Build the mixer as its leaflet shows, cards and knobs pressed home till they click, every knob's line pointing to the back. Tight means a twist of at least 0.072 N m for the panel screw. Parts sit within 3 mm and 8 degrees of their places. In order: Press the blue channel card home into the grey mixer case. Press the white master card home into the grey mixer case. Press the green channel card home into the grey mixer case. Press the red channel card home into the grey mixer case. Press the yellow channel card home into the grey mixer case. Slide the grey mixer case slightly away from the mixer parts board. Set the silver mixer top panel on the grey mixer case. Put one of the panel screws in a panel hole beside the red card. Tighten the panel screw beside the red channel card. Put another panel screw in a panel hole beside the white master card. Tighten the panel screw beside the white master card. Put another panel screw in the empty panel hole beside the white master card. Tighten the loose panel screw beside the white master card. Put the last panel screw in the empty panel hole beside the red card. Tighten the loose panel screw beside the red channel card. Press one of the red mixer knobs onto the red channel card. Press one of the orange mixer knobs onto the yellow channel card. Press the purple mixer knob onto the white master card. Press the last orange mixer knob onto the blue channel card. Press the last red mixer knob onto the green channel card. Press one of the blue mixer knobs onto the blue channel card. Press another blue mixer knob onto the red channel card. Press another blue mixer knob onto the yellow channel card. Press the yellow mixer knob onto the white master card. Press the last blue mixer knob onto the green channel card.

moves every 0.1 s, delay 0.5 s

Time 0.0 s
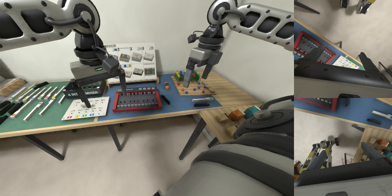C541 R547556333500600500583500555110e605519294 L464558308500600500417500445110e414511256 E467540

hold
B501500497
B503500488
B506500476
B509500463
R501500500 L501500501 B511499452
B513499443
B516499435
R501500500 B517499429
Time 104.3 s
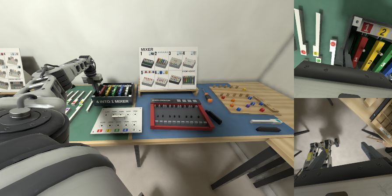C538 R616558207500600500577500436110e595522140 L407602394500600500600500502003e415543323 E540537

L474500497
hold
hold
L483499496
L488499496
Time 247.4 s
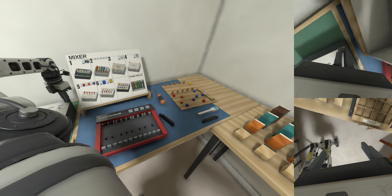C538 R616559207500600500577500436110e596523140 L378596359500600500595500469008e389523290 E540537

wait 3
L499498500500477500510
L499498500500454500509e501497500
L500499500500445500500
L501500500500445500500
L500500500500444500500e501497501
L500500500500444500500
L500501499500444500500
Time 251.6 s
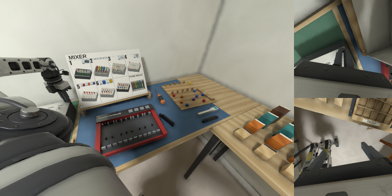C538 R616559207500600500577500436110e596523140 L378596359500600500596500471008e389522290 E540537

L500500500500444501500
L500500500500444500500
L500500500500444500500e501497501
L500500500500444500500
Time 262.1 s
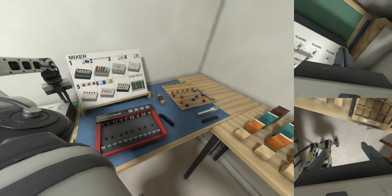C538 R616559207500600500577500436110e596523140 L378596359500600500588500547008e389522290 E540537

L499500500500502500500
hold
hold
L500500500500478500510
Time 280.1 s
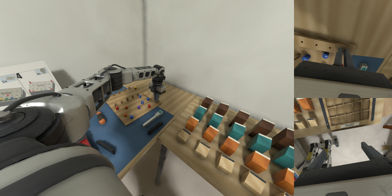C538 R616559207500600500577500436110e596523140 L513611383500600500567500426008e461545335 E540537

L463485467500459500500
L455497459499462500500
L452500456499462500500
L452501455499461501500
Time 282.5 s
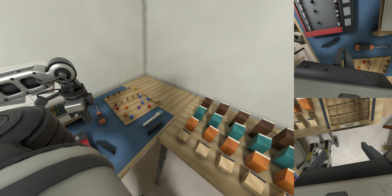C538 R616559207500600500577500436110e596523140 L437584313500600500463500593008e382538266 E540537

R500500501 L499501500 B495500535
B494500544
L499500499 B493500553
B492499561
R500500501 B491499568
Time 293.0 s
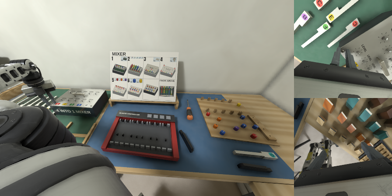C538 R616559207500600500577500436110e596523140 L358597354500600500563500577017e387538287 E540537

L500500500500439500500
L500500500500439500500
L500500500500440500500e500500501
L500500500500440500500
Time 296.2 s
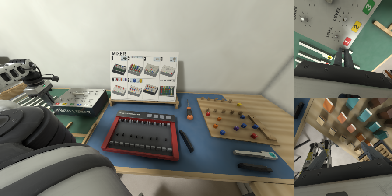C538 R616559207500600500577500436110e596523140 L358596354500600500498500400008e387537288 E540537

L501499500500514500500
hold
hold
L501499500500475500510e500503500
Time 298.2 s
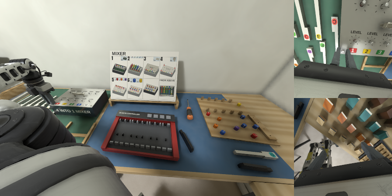C538 R616559207500600500577500436110e596524140 L358596354500600500600500500017e387537288 E540537

L500500500500439500500e500500500
L500500500500439500500
L500500500500439500500e500502500
L500500500500439500500
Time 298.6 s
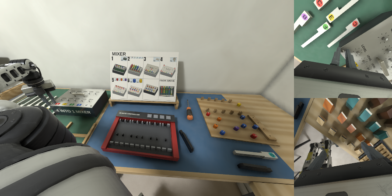C538 R616559207500600500577500436110e596524140 L358596354500600500571500570017e387538288 E540537

L500500500500439500500
L500500500499440500500e501500501
L500500500499440500500
L500500500500439500500
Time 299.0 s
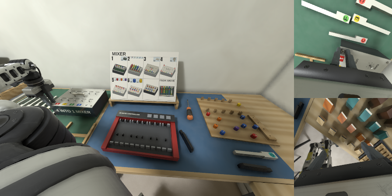C538 R616559207500600500577500436110e596523140 L358596354500600500479500598017e387538288 E540537

L500500500500447500483e501501498
L501500500500489500500
L500500500500533500500
L500500500500556500500e500502499
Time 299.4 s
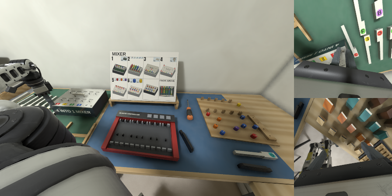C538 R616559207500600500577500436110e596523140 L358596354500600500416500555017e387537288 E540537

L500500500500561500500
L500500500500561500500
L500500500500561500500
L500500500500561500500e500502501
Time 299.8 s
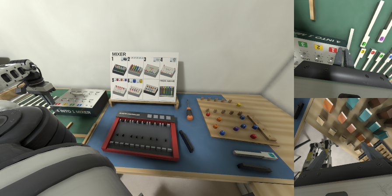C538 R616560207500600500577500436110e596523140 L358597354500600500401500517008e387538288 E540537

L500500500500560500500
L500500500500560500500
L500500500500561500500e500501501
L500500500500561500500
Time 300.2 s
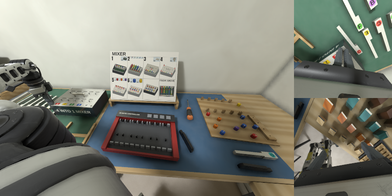C538 R616559207500600500577500436110e596523140 L358596354500600500460500592008e387537288 E540537

L500500500500561500500
L500500500500561500500e500501501
L500500501500561500500
L500500501500561500500
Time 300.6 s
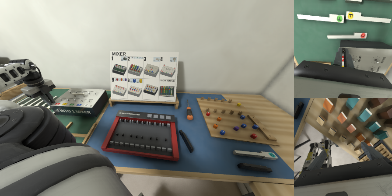C538 R616559207500600500577500436110e596523140 L358596354500600500546500589008e387538288 E540537

L500500501500561500500e501502501
L500500501500560500500
L501500501500560500500
L501500500500561500500
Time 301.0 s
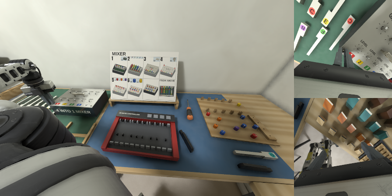C538 R616559207500600500577500436110e596523140 L358596354500600500595500530008e387538288 E540537

L501500500500561500500e500502498
L501500500500561499500
L501500500500561499500
L501500500500561500500
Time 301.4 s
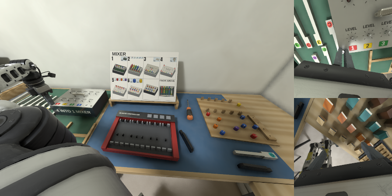C538 R616559207500600500577500436110e596523140 L358597354500600500577500437008e387538288 E540537

L501500500500561500500e500503499
L501500500500561499500
L501500500500557499500
L501499500500536500500
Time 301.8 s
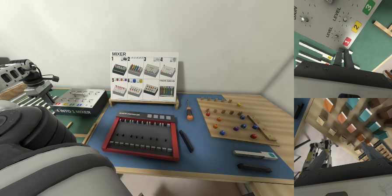C538 R616559207500600500577500436110e596523140 L358597354500600500510500400008e387538288 E540537

L501499500500514500500
hold
hold
L501499500500474500510
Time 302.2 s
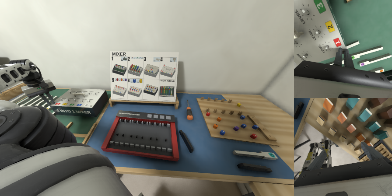C538 R616559207500600500577500436110e596523140 L358597354500600500423500437008e387538288 E540537

L501499500500450500509e500502501
L500500500500440500500
L499501500500439500500
L499500500500439500500e500500502
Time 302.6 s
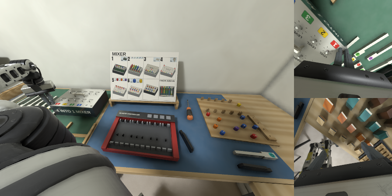C538 R616559207500600500577500436110e596523140 L358597354500600500415500447008e387538287 E540537

L500500499500439500500
L500500499500439500500e500502499
L499500500500439500500
L500500500500439500500
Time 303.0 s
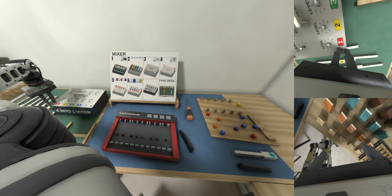C538 R616559207500600500577500436110e596523140 L358597354500600500468500405018e387538288 E540537

L500500500500440500500e500501500
L500500500500440500500
L500500500500439500500
L500500500500439500500e500500500
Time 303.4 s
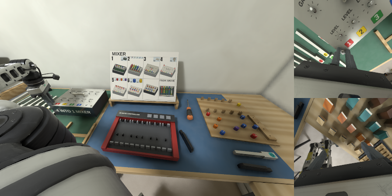C538 R616559207500600500577500436110e596523140 L358596354500600500563500422017e387538288 E540537

L500500500500439500500
L500500500500439500500e500502500
L500500500500439501500
L500500500500439500500
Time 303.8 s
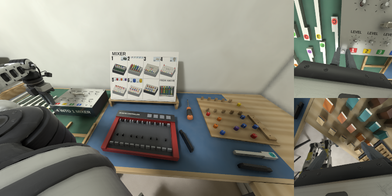C538 R616559207500600500577500436110e596523140 L358596354500600500600500500017e387537288 E540537

L500500500500440500500e500502501
L500500500500440500500
L500500500500439500500
L500500500500439500500
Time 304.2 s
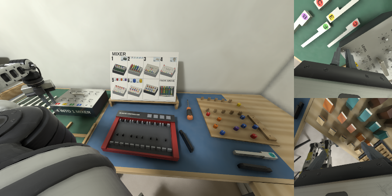C538 R616559207500600500577500436110e596523140 L358597354500600500562500578017e387538288 E540537

L500500500500439500500e500501501
L500500500499439500500
L500500500500439500500
L500500500500439500500e500500501
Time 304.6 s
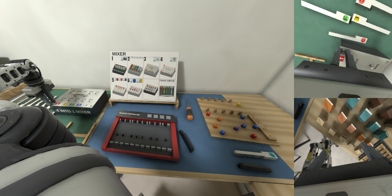C538 R616559207500600500577500436110e596523140 L358596354500600500479500598017e387538287 E540537

L500500500500448500483
L500500500500489500500
L500500500500533500500e500500500
L500500500500556499500
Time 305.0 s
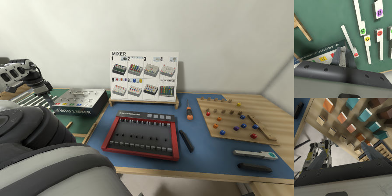C538 R616559207500600500577500436110e596523140 L358596354500600500410500545017e387537288 E540537

L500500500500561500500e500502501
L500500500500561500500
L500500500500561500500
L500500500500561500500e500501501
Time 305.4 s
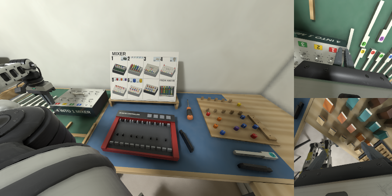C538 R616559207500600500577500436110e596523140 L358596354500600500401500516008e387537288 E540537

L500500500500561500500
L500500500500561500500
L500500500500561500500e500501500
L500500500500560500500
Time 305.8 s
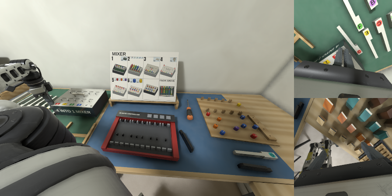C538 R616559207500600500577500436110e596523140 L358596354500600500460500592008e387537288 E540537

L500500501500560499500
L500500501500561499500e501501501
L500500501501561500500
L500500501501561500500
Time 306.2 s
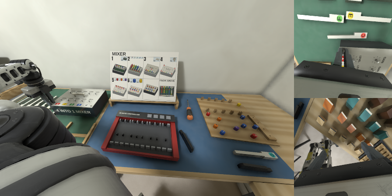C538 R616559207500600500577500436110e596523140 L358596354500600500546500589008e387538288 E540537

L500499501500561500500e501501500
L500499501500561500500
L501499501500561499500
L501499501500561499500e501500500
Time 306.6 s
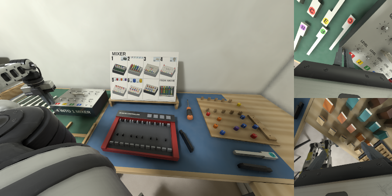C538 R616559207500600500577500436110e596523140 L358596354500600499595500531008e387537288 E540537

L501499501500561500500
L501499501501561500500
L501499500500561499500e500501501
L501499500500561499500
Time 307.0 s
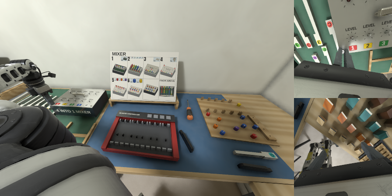C538 R616559207500600500577500436110e596523140 L358597354500600500583500445008e387538288 E540537

L501499500500560499500
L501499500500560500500e500501501
L501499500500557500500
L501499500500537500500
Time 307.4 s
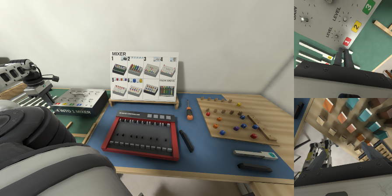C538 R616559207500600500577500436110e596524140 L358596354500600500498500400008e387537288 E540537

L501499500500514500500
hold
hold
L501499500500475500510
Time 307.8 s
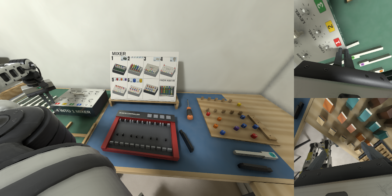C538 R616559207500600500577500436110e596524140 L358596354500600500429500429008e387537288 E540537

L501499500500450500509e501502499
L500499500500439500500
L499501499500439500500
L499501499500439500500e500502499
